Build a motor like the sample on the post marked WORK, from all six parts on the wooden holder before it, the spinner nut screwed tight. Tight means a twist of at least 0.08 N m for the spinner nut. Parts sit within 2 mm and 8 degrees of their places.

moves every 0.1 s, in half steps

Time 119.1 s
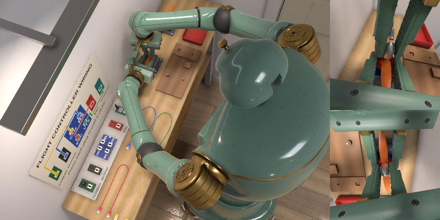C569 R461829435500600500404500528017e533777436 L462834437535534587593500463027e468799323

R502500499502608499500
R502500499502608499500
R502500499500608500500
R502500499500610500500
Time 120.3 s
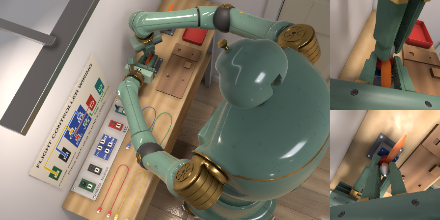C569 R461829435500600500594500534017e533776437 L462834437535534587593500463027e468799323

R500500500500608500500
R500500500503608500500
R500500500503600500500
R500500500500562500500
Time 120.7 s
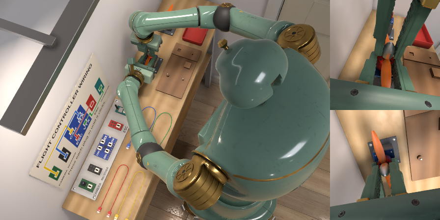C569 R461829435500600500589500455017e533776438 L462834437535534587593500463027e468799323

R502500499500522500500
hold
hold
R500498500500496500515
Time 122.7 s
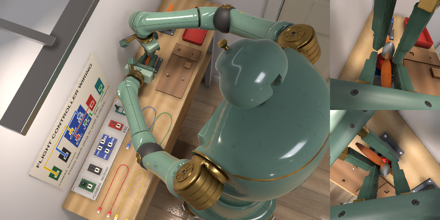C569 R461829435500600500432500574025e533777437 L462834437535534587593500463027e468799323

R502500499497392500500
R502500499497392500500
R500500500500392500500
R500500500500390500500
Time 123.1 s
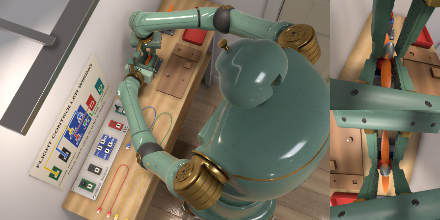C569 R461829435500600500400500499025e533777436 L462834437535534587593500463027e468799323

R500498500498398501500
R500498500498430501500
R501500502500464500475
R502500499500490500500
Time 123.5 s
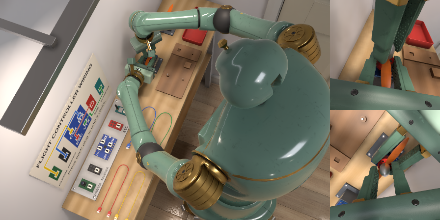C569 R461829435500600500416500446017e533777436 L462834437535534587593500463027e468799323

R502500499500514500500
R502500499500554500500
R500498500502592499500
R500498500502606499500
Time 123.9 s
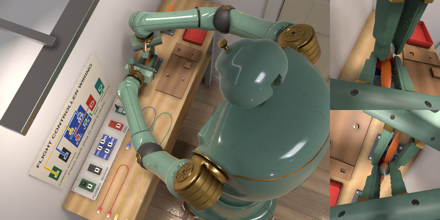C569 R461829435500600500402500482017e533777437 L462834437535534587593500463027e468799323

R502500499503608500500
R502498499503608500500
R502498499500608500500
R500498500500608500500e499502496
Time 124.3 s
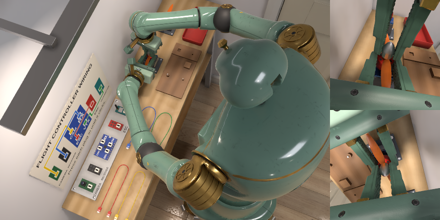C569 R461829435500600500421500561017e533777437 L462834437535534587593500463027e468799323

R500498500500608500500
R502498499500608500500
R502498499502608499500
R502498499502606499500
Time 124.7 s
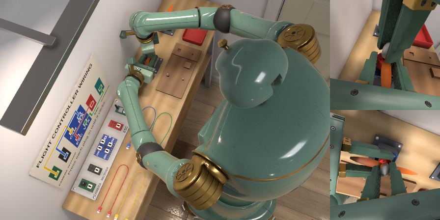C569 R461829435500600500492500600017e533777437 L462834437535534587593500463027e468798323

R500498500500608500500
R500498500500608500500
R500498500500608500500
R502498499500608500500
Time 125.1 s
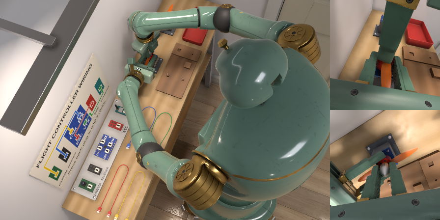C569 R461829435500600500568500573017e533776437 L462834437535534587593500463027e468798323

R502498499502608499500
R500498500502608499500
R500498500503604500500
R502498499503594500500
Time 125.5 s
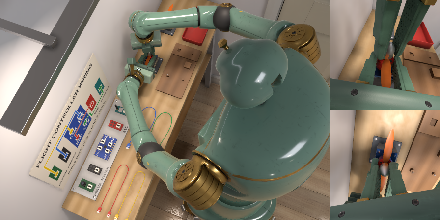C569 R461829435500600500600500499017e533775437 L462834437535534587593500463027e468798323

R502498499500580500500
R500498500500558500500
R500498500500538500500
R502498499500520500500
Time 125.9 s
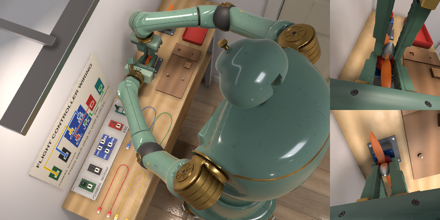C569 R461829435500600500589500455017e533775438 L462834437535534587593500463027e468798323

hold
hold
R500498500500498500514
R500498500500488500508
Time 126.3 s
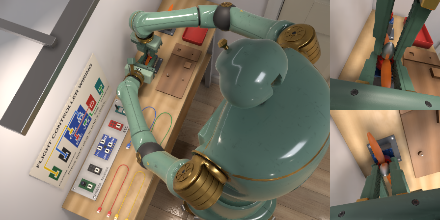C569 R461829435500600500588500452018e533775438 L462834437535534587593500463027e468798323

R502500499500450500500
R502500499500412500500
R500500500497396500500
R500500500497392500500
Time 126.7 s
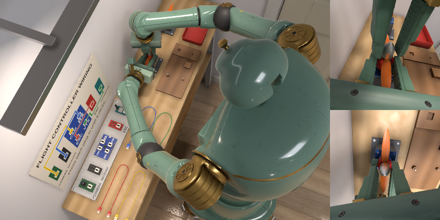C569 R461829435500600500600500508025e533775438 L462834437535534587593500463027e468798323

R500500500500392500500
R500500500500398500500
R502500499500428500500
R502500499500464500475
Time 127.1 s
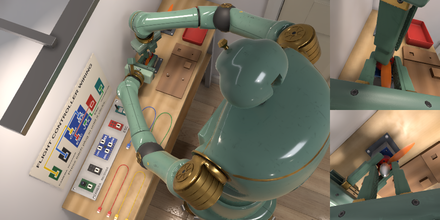C569 R461829435500600500570500571025e533776437 L462834437535534587593500463027e468798323

R500500500500500500500
R500498500500530500500
R500498500500566500500
R500500500502594499500e500504497
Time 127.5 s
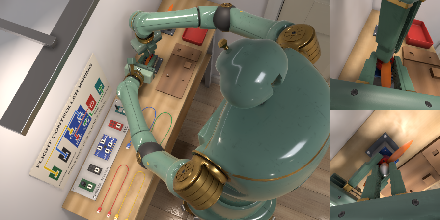C569 R461829435500600500584500555017e533776437 L462834437535534587593500462027e468798323

R500500500502594499500
R500500500500580500500
R500498500501560502500
R502498499501538502500
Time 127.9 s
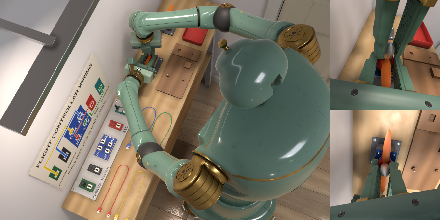C569 R461829435500600500600500497017e533776437 L462834437535534587593500462027e468799323

R502498499500518500500
hold
hold
R500500500500498500514
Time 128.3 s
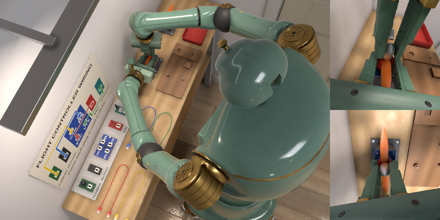C569 R461829435500600500599500489017e533776437 L462834437535534587593500463027e468799323

R500500500500490500508
R502498499500454500500
R502498499500416500500
R502500499500398500500
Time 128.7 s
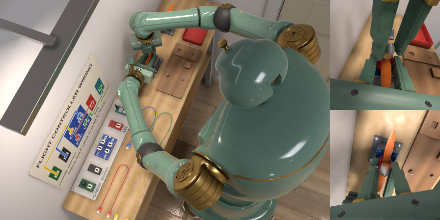C569 R461829435500600500597500523025e533776437 L462834437535534587593500463027e468799323

R500500500499396498500
R500500500497396500500
R500498500498396501500
R500500500500396500500
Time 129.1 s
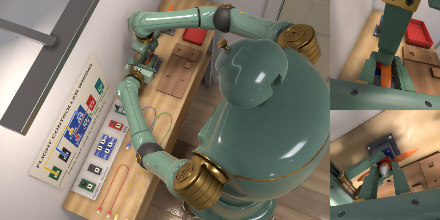C569 R461829435500600500559500581025e533777437 L462834437535534587593500463027e468799323

R500500500500396500500
R500498500497396500500
R502500499499396498500
R502500499500396500500
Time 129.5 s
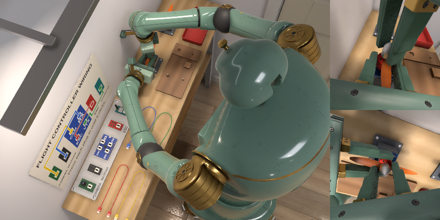C569 R461829435500600500473500596025e533777437 L462834437535534587593500463027e468799323

R500500500498402501500
R500500500498436501500
R502500499500472500475
R500498500500496500500
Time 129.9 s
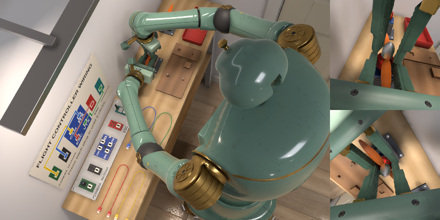C569 R461829435500600500430500571017e533777437 L462834437535534587593500463027e468799323

R500498500500516500500
R500498500502554499500
R500500500502588499500
R500500500501602502500
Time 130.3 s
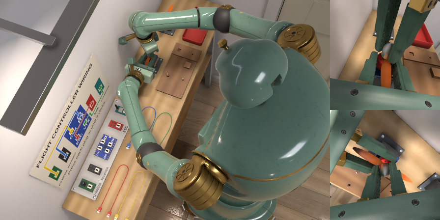C569 R461829435500600500461500592017e533777437 L462834437535534587593500462027e468799323

R502500499501606502500
R502500499502608499500
R500498500500606500500
R500498500500606500500
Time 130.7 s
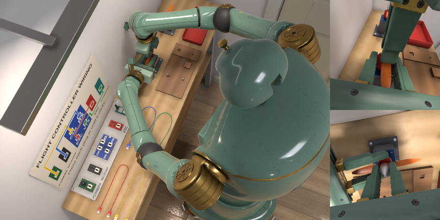C569 R461829435500600500531500595017e533776437 L462834437535534587593500462027e468799323

R500500500500604500500
R500500500502594499500
R502498499502578499500e502504496
R502498499501558502500
